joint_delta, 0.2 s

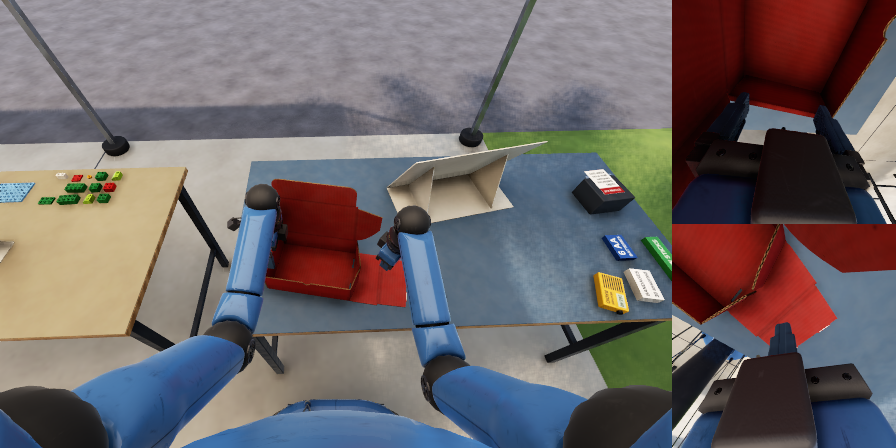R joints -6 11 97 7 -104 -40, 512 -142 875, 6 12 -99, 75 -66 -3, 0. L joints -6 21 84 -3 -105 -91, 560 180 880, 1 5 -100, -99 11 -1, 94. Torso joints 717. Base. Head 0 54. Camera 103 0 1634, 59 0 -81, 0 -100 0

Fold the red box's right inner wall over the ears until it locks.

R519493495486505567500 L503501482500513477500 B500500500 E501500
